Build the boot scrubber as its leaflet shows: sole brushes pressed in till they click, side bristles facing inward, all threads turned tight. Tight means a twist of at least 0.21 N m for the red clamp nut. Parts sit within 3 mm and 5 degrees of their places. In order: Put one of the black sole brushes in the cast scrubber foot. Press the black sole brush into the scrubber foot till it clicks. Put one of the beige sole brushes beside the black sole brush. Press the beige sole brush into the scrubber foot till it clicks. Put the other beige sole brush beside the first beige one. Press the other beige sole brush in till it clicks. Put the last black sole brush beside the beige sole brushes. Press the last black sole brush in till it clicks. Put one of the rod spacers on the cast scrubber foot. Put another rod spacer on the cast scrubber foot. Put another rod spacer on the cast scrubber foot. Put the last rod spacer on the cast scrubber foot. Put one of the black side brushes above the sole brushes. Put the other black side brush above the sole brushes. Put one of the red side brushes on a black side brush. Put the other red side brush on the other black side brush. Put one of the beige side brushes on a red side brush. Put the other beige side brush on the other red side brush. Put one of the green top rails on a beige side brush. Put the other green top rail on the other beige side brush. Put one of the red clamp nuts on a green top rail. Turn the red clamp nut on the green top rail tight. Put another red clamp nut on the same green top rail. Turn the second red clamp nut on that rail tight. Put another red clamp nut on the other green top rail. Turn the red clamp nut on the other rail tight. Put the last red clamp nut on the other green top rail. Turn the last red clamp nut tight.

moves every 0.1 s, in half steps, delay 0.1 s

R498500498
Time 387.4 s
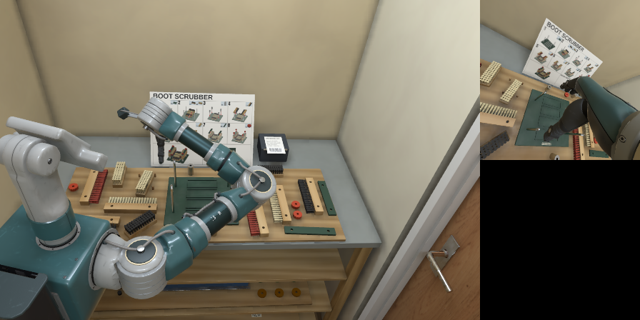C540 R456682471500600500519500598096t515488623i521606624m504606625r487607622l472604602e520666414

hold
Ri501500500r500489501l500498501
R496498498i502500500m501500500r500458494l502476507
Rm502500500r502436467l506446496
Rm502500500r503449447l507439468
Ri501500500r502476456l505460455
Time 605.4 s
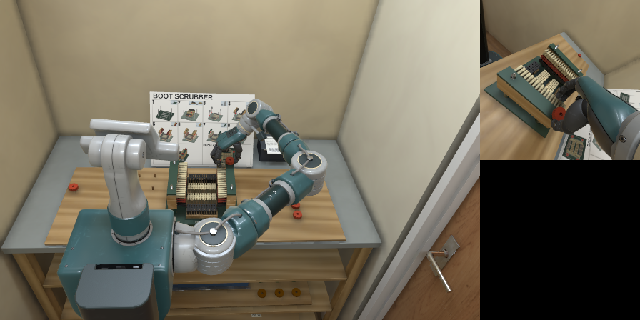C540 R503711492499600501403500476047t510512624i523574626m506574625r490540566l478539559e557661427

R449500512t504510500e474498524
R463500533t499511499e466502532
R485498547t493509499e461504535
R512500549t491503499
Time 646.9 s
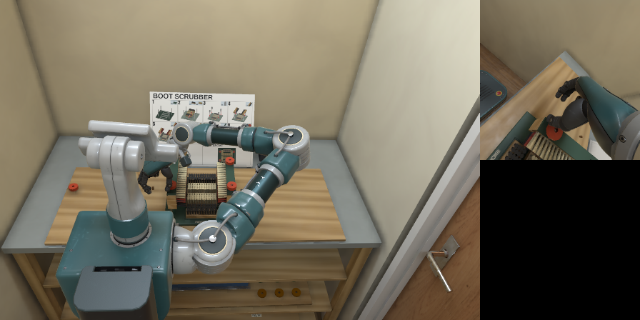C540 R447709456500600500403500476039t521521625i524574625m506574626r490541565l479540559e544646434

R517502537t494501499
R534498523t496498500
R540498503t500496501
R537500483t502492501
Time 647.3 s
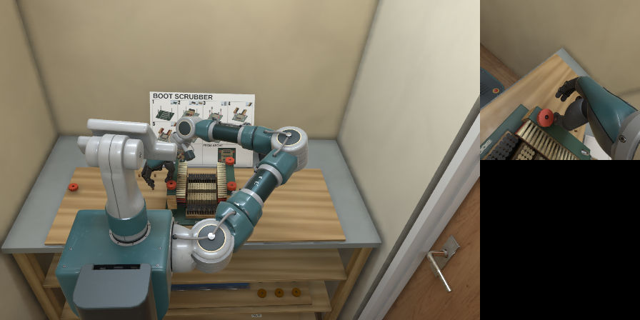C540 R450709463499600501403499476032t511527623i524574625m506574626r490540566l478539560e544648435

R525502466t505491502
R505502454t508493501e515492485
R483500455t511498501
R462500467t510504500
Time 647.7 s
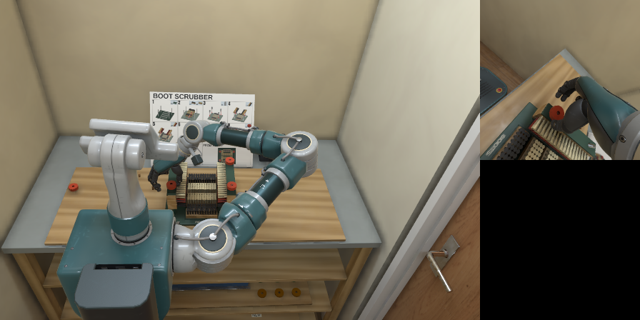C540 R455710457499600501403499476048t511512625i524574625m506574626r490540566l478539560e549649431

R453500489t506508500
R455500511t502510499
R470500530t497511499
R491500541t494508499
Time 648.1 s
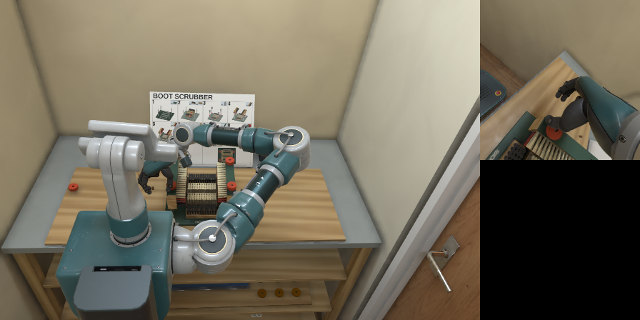C540 R447710456500600500403500476041t525519624i524574625m506574626r490540566l478539560e545647434

R513500539t492502500
R534502527t491497501e519508489
R542502505t492493501e530504480
R541502483t496488502e532502476
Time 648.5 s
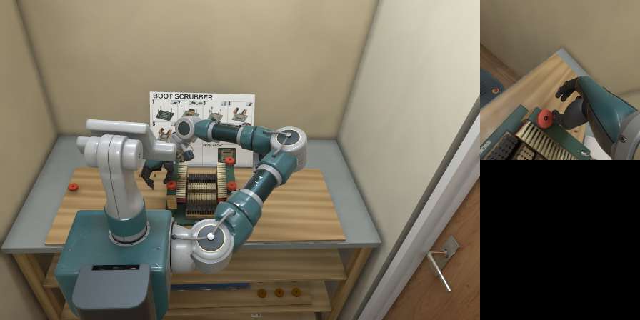C540 R450710463499600501403499476029t514530623i524574625m506574626r490540566l478539560e544649435

R527502466t500487502
R507502454t506489502
R481500455t509495501
R462500467t510502501
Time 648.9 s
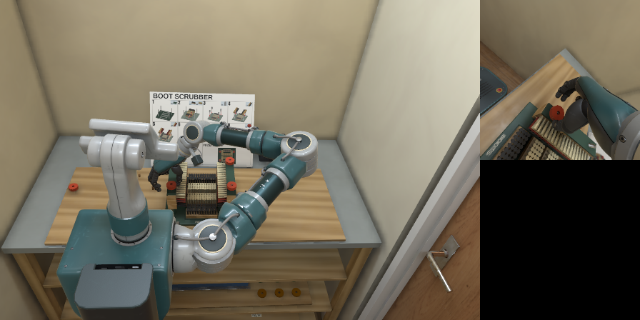C540 R455710457499600501403499476048t508511624i524574625m506574626r490540566l478539560e549649431

R453500489t508507500
R453500511t504512500
R468498530t499515499e472500520
R489500541t494513499e483504513
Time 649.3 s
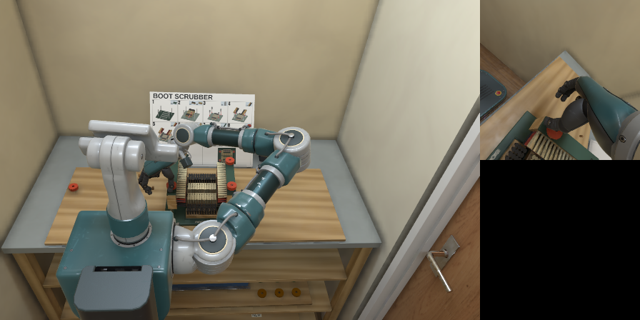C540 R447710456500600500403500476044t526515625i524574625m506574626r490540566l478539560e545648434

R513502539t492505499
R534502527t490499500
R544502505t491494501
R541502485t494489502
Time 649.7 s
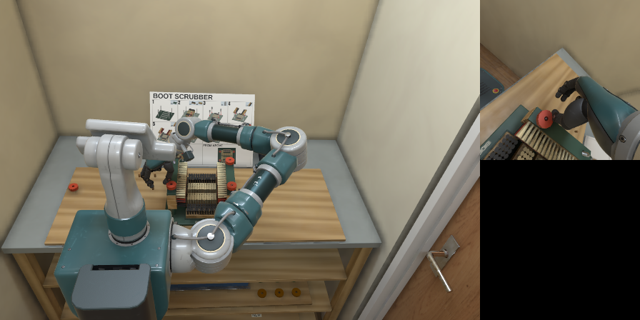C540 R450710463499600501403499476028t514532622i524574625m506574626r490540566l478539560e544649435

R527502466t500486502
R507502454t505488502
R483500455t510494501e498488498
R462500465t512501501
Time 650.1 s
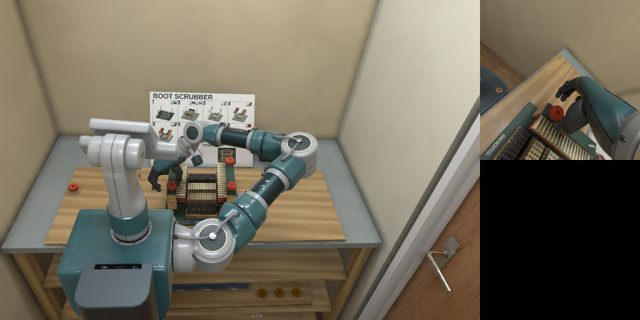C540 R455710458499600501403499476047t507512624i524574625m506574626r490540566l478539560e550650431

R451500486t510507501
R453500511t505512500
R468500530t499514500
R489500543t495512499
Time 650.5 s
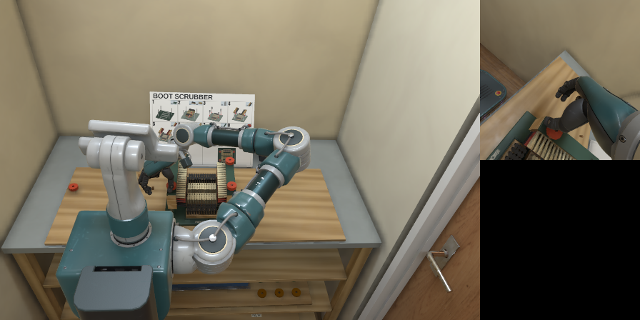C540 R447710456500600500403500476044t526516625i524574625m506574626r490540566l478539560e545647434

R513502541t492504500
R534502529t491499500e519510489
R546502505t491494501e530506480
R545502483t494489501e534502474
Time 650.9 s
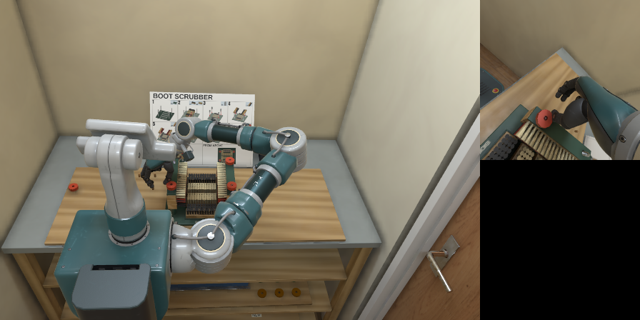C540 R450710463499600501403499476029t515531623i524574625m506574626r490540566l478539560e544649436

R529502462t499488501
R506500450t505489501
R479500452t508495501
R458500467t509501501
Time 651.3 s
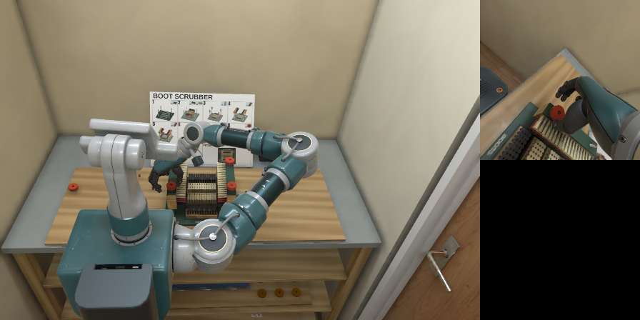C540 R456711457499600501403499476047t508512624i524574625m506574626r490540566l478539560e550649431

R449500488t507507501
R449500512t503511500
R465500534t498513499
R486500549t494510499e481506515
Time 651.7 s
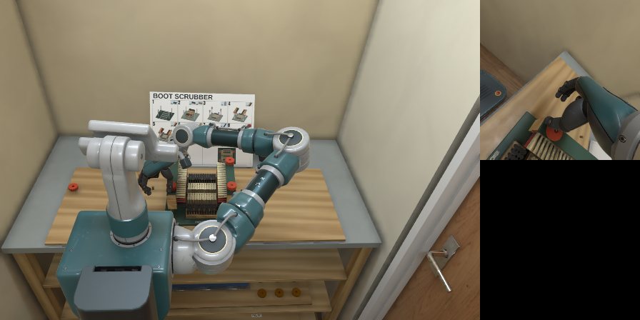C540 R447711456500600500403500476042t524517625i524574625m506574626r490540566l478539560e544648435

R517500547t493504499e500508502
R541500537t495499500e521512489
R543498519t497497501e525512486
R524498506t499496501
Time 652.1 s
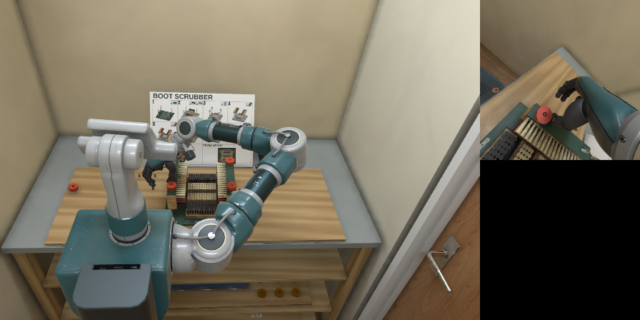C540 R451711465499600500403499476036t515523624i524574625m506574626r490540566l478539560e543649436

hold
Rt501498500
hold
R502500496t501501500i500498500m500498500
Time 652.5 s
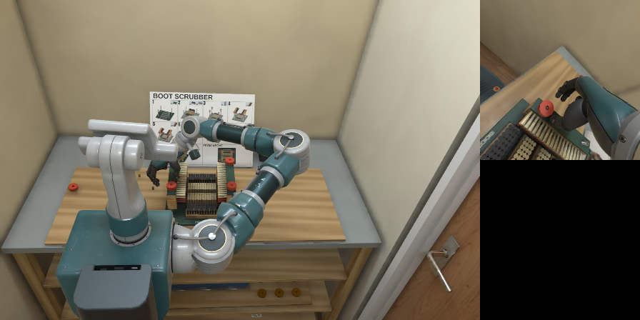C540 R453711465499600500403499476040t515520625i524574625m506574626r490540566l478539560e545650435

R520500479t500506499m500497499
R535500464t500503500m500497500
R528498468t500507500i500493500m500493500
R511498483t501500500i500491500m500493500
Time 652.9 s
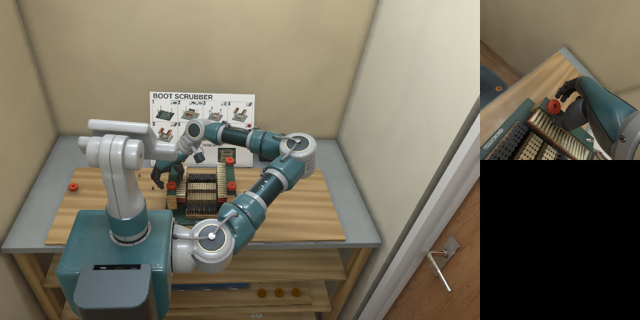C540 R458711461499600501403499476034t514523624i524572625m506571625r490540566l478539560e549650431

Rt501515497i499492499m500493498r500500499l501501499
Rt503530489i498487495m499487494r500500497l501500497
Rt504533488i498487495m499487494
R496500498500506500500t504535485i498485494m499486494r500500497l501500497
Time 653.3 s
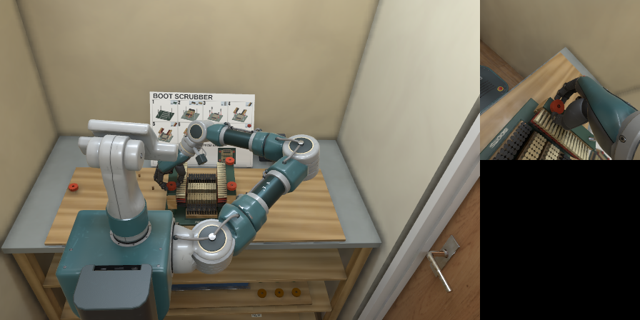C540 R459711461499600501403499476023t515528624i524566625m506565624r490540564l479539558e551651430

R496498498500540500500t505537483i497482494m500484493r500500497l501500497e513478481
R496498498500574500500t505540481i497481493m500483492
R496498496500582500500t506541480i497480493m500483492r500500497l500500498e515436463
R496500496500574500500i497479492r500501497l500500498
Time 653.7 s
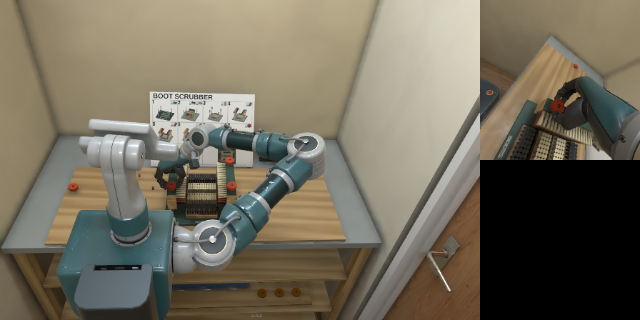C540 R459711460500600500400500508021t514529624i524565625m506565624r490540561l479539555e553646427

R496500498500568500500i497480492
R496500498500566500500t509541479r500501498l500501498e489460487
R496500498500564500500e496490498
R494500498502562500500e501518508
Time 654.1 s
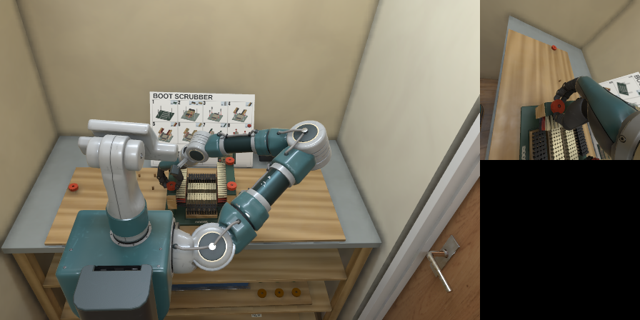C540 R458711460499600499415500552021t510529623i525564624m507565624r490541558l479540552e552634422

R494498498502544500500t512540480i496482493m498481491r499501499l500501499
hold
R496498500
Rt514539481i496483494m500482492r500501499l500501499
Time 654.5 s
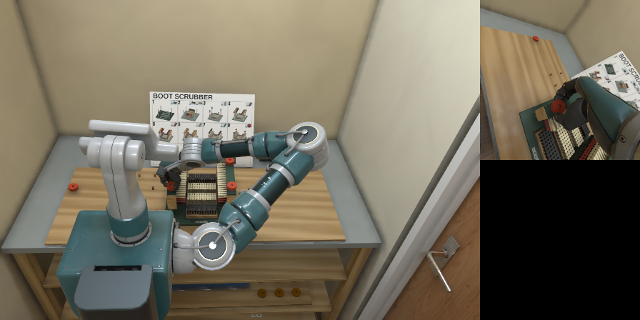C540 R458711460499600500430500571020t509529623i525564624m505565624r490542557l478541551e552636424

hold
R496498500500514500500
R496498500500544500500t513538481i496482493m500483492r500501500
R496500500500570498500
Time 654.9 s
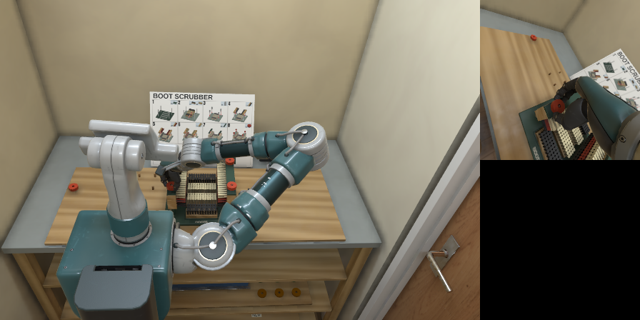C540 R458711460499600500435500576021t511529623i525565625m505565624r490542556l478542550e551636424

R496500500500582498500
R496498500502584498500
R496498500502584498500t514539481e423476543
R496498500500574498500
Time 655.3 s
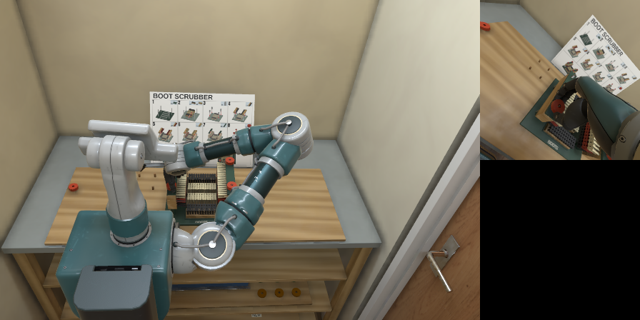C540 R458711460499600500483500599021t510529623i524565625m506566624r490543556l478542550e542634431

R498498500500544498500
Rt518539481m500481492
hold
R498498500500504500500
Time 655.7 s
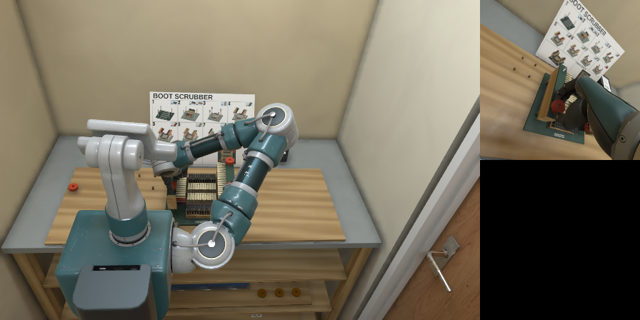C540 R458711460499600500508500600021t508530623i525564624m507567624r490543556l478542550e533631435

Rt519538481
hold
R498498500500504498500t520537482i496483493m498482492
R498498500500524498500
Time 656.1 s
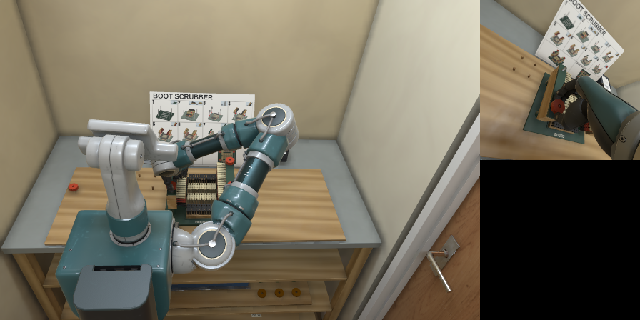C540 R458711460499600500509500600021t509529623i525564624m508567624r490543556l478542550e533631435

R498498500500550500500e451488516
R496498500500568500500t519538481i496482493
R496498500500572498500t519539480i496481493m498481492
R500500498500552498500
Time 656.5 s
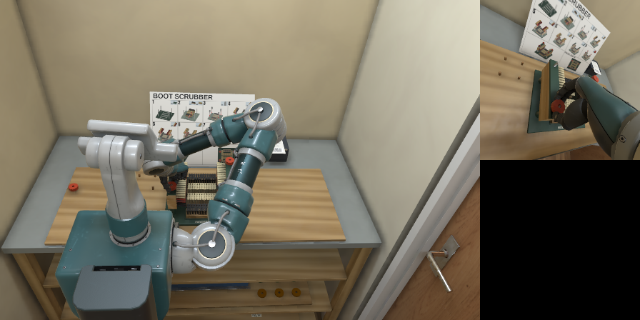C540 R457711460499600500540501592020t519530623i523563624m507567625r490543556l478542550e525629438

R505500492498526498500t503531483i498483493m498478489
Rt491509496i499488495m499483492
Rt490504500i499488496m500484493
Rt489503501i499489496m501485494
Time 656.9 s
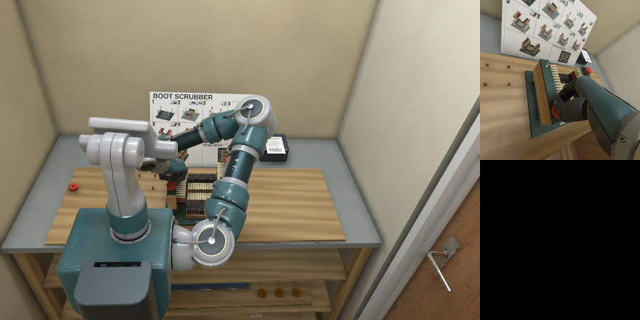C540 R458711462499600500556500583000t530558611i521557622m504561623r490543556l478542550e519630440

Rt492500502i500490497m501486495l500500501
Rt490488507i501498500m501494498r500498502
Rt487470511i502510502m501506500r500499504l501498505
Rt489463511i502516501m500511500r500498505l501498508
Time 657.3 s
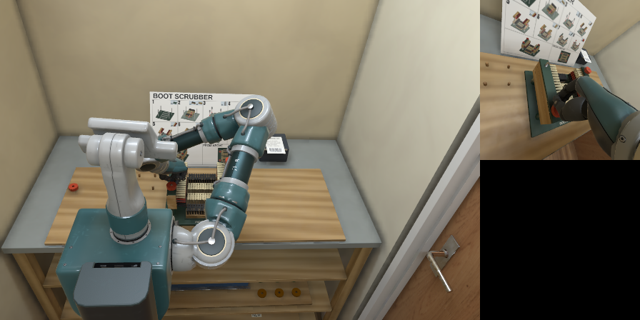C540 R458711462499600500556500583000t530556614i522559624m507564625r490542557l478542551e519629440

Rt488462510i501515501m499511500r500499504l501498507
Rt485458509i501509500r500500502
Rt483457507i500502500m500502500r500500502
Rt485459503r500500502l500500501
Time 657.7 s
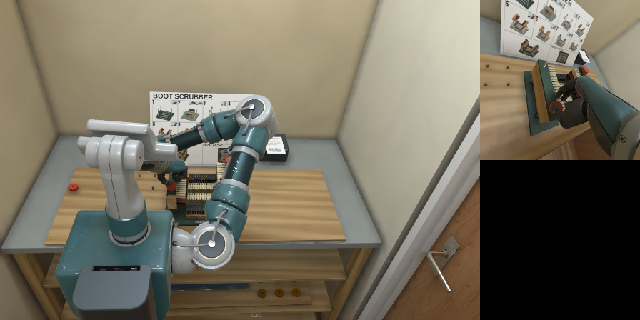C540 R458708460499600501556500583024t521536620i524575625m506575625r490541562l479539559e520629440

Rt487463502r500500502
Rt501500500r500500502
Rt506515501r500500502
Rt507518501
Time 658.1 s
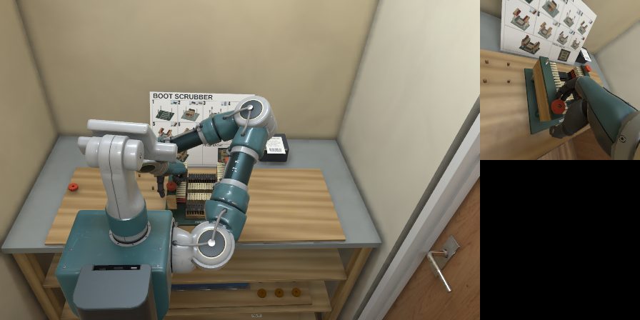C540 R458711460500600499556501583055t510505624i524574625m506575625r490541565l478539560e519630440

hold
hold
hold
hold
R496488498
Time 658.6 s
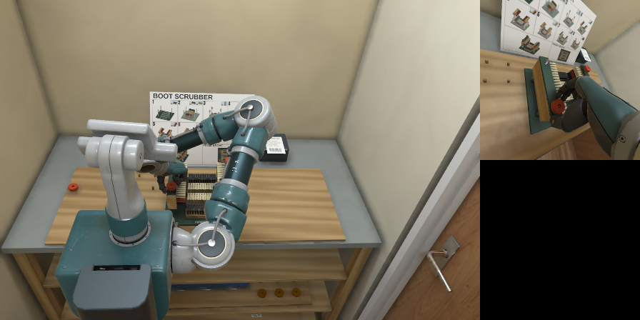C540 R458711460500600499556501583041t515519624i524574625m506575625r490541566l478539560e519630440

R494462500502498500500
R474448504502490500500i500501500m500501500
R433462515500472500500e468482500
R394488524500458500500e439496516
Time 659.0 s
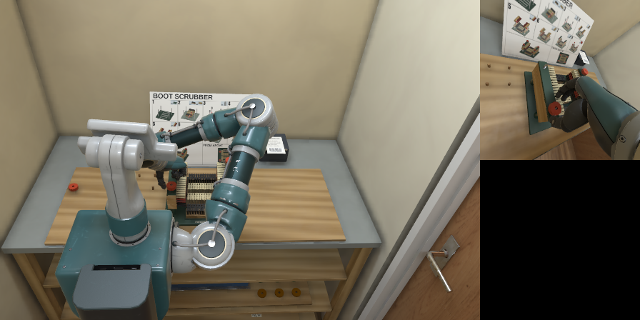C540 R456705460500600500554500584041t515519624i524574625m506575625r490541566l478539560e519627439

R376508529500450500500t500499500e426512523
R376520527500450500500e428524525
R380526527500450500500e430534525
R380528527502450502500e432534521
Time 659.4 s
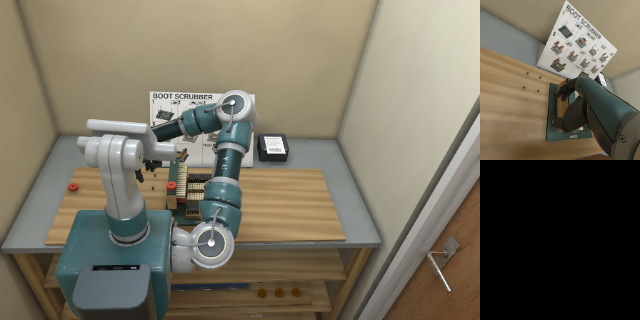C540 R434705466500600499524501597042t515518624i524575625m506576625r490541566l478539560e505628443

R380532527502450502500e432538519
R380534525502450502500e431544517
R380536525500452502500e431550515
R380538527500452502500e435566515
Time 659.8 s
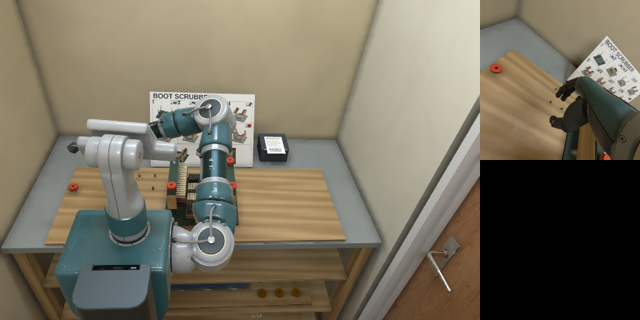C540 R410711472500600499490501600042t515518624i524575625m506576625r490541566l478539560e491635446

R380540527502450502500e440602520
R382542526502450502500e445630518
R384544526502452502500e439642506
R392544526502456502500
